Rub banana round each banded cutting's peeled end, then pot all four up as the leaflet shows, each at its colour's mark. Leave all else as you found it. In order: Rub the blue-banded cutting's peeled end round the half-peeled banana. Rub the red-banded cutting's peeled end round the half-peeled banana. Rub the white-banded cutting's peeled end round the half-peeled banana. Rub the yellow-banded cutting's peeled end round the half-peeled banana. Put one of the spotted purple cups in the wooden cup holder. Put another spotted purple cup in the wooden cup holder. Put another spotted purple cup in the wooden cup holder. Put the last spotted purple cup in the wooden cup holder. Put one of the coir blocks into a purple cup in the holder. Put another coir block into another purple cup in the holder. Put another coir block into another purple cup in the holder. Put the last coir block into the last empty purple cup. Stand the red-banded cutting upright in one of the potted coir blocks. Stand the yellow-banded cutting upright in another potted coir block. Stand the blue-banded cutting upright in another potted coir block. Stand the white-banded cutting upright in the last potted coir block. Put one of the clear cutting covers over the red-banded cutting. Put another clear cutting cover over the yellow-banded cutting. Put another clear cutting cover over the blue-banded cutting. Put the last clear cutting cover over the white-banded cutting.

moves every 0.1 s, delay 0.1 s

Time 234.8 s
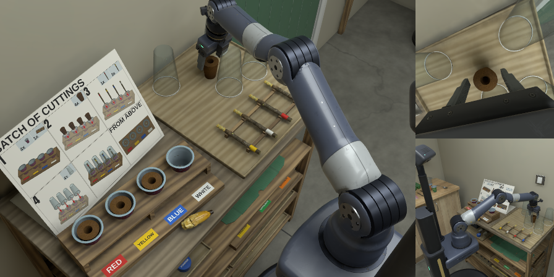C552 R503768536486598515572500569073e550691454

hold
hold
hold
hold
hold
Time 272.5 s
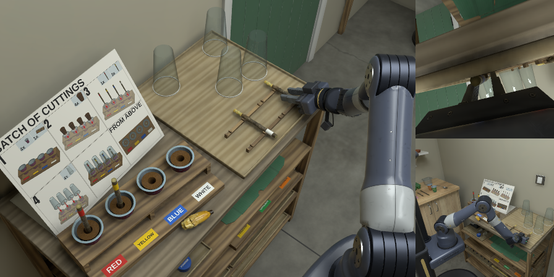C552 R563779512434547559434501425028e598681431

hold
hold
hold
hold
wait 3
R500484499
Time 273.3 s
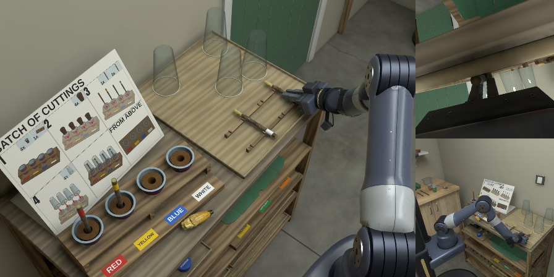C552 R563779512434547559434501425011e598681431

R500468499
R500455499
R500450500
R499446500
R498445500500500501500
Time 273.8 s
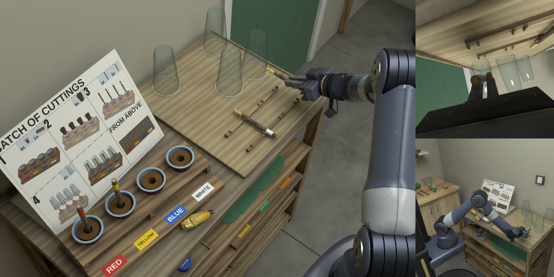C552 R563759512434547559434501425011e596667420

R495446503500502502500
R492446506499504504500
R484448509499507507500
R476449512499511511500
R467453514497516516500
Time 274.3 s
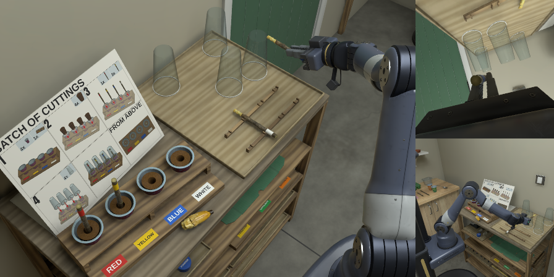C552 R558730515436543563428494431011e592655408

R460457514494520521500
R454466511490523526500
R451474505486524530500
R450484496482525532500
R452492488479524531500
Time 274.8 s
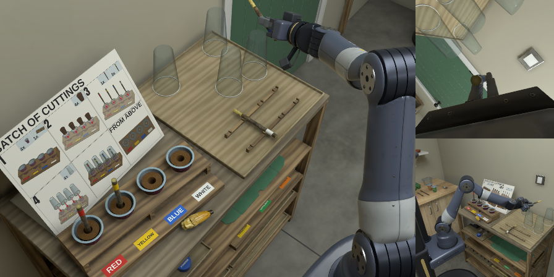C552 R534711521448529580421448468011e578651401

R452501478476522529500
R454507471475520527500
R457513465475517524500
R459516460475514521500
R462518456475512518500
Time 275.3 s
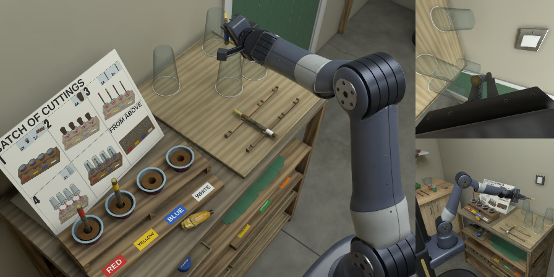C552 R509715507462544581457414527011e567649393

R463518454476510515500
R465517454477509513500
R468515452478508512500
R470514451478507511500
R471513449478506509500
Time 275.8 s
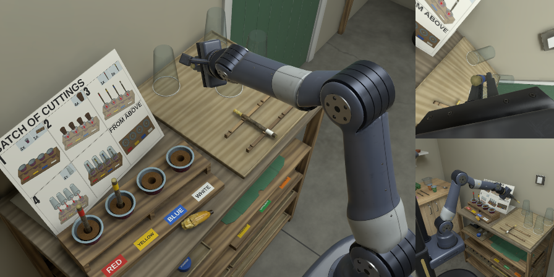C552 R489724481461566564488427568011e561648385

R472512448478505507500
R474510447479505507500
R476508446479504506500
R478506445479504505500
R479504444479503504500
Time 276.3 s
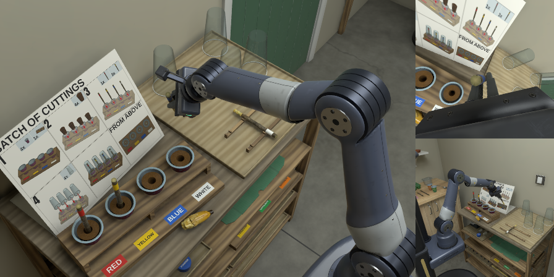C552 R475730452456581538504460592011e558646379

R480503443479502503500
R483502445481502502500
R485503448482502501500
R491509463487501501500
R496515480492500501500
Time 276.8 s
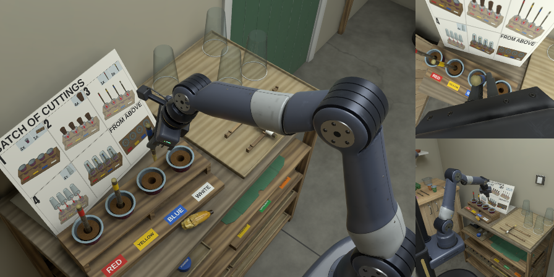C552 R464732423454588509510495599011e556646375

R499511493
hold
hold
hold
hold
hold
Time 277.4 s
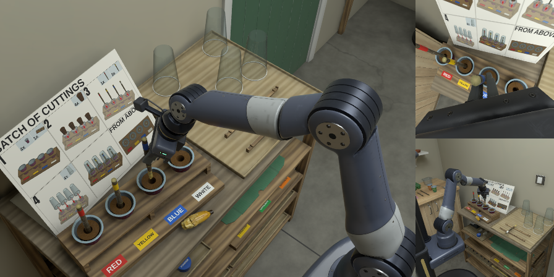C552 R464736419453588505510499599011e555647375

R503499501
hold
hold
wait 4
R500504500
R500509500
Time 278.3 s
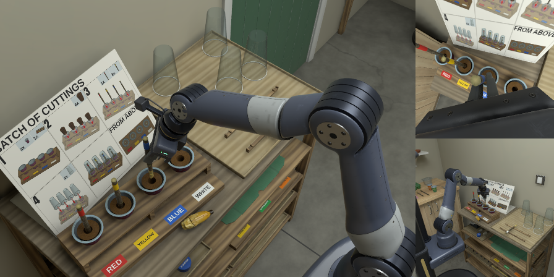C552 R464737420453588505510499599011e555647376

R501511500
R501511500
R501514500
R501518500
R501520500
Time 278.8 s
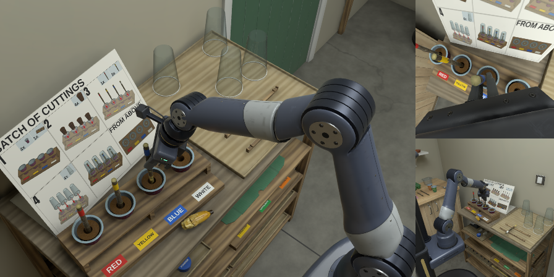C552 R464745420453588505510499599011e552649377

R501518500
R501514500
R502509500500500500517
R502504500
R501501500
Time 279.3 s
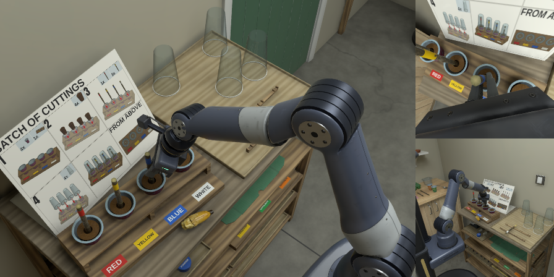C552 R464752420453588505510499599011e549651379

hold
hold
hold
hold
hold
R505486500
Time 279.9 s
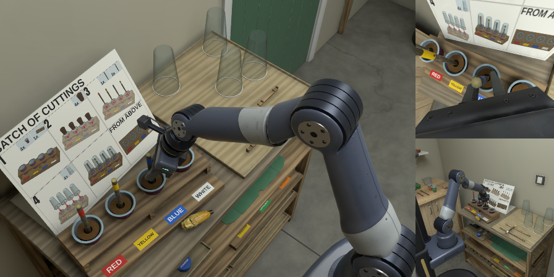C552 R464752420453588505510499599028e549651379

R510473500501498500500
R522468503506494498500
R532473507511489496500
R538484510516484494500
R540496511518481492500
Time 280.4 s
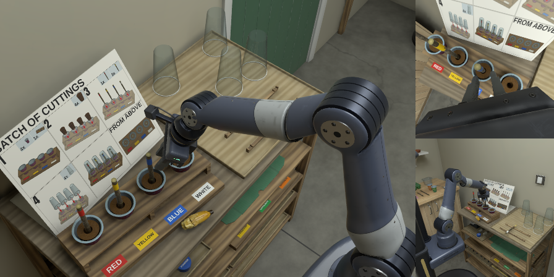C552 R474739422456589510498487599028e561644373

R540505512519480491500
R540509515521479490500
R539512517521480491500
R539513520521481491500
R538512523521481491500
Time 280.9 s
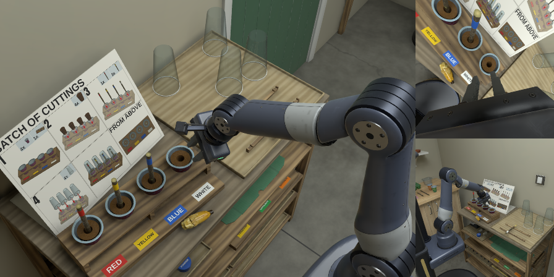C552 R496743430463588529458456580028e570640370

R536512525521481491500
R534512525521481491500
R531511524521480491500
R529511523520479491500
R527510523519478490500
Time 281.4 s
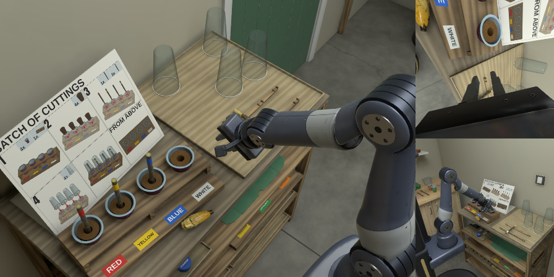C552 R514750443463579549427443536028e572640373

R526510524520477490500
R527511525522475490500
R527511527523475489500
R526511529524476489500
R524512532524476490500
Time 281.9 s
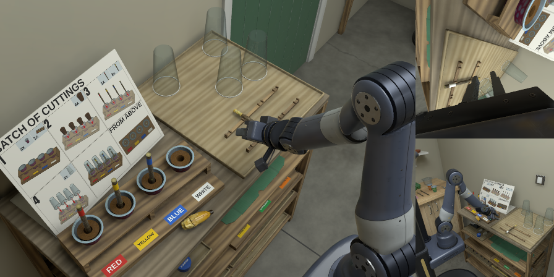C552 R528757456452565559413457477028e574645388

R522512535524476490500
R522513537524476490500
R521514535523477490500
R516517526518482493500
R511519516512488496500
